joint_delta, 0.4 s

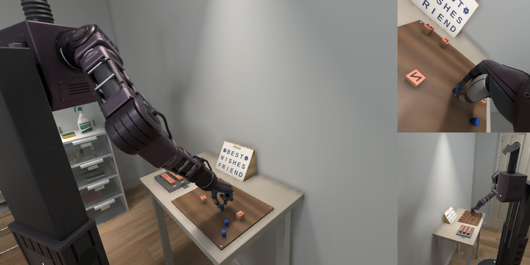R joints -44 44 1 92 -10 -27 81, 199 -442 30, 0 0 -100, 80 -60 0, 7, tips 13 26 105, 13 53 106, 5 37 62, -8 34 56, -18 33 51. Torso joints 893. Base. Camera -355 -658 491, 85 42 -30, 41 -91 -11

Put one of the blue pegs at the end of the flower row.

R515490493478493511496493t500509497i501491498m500500499r500500498l500500498 B500500500
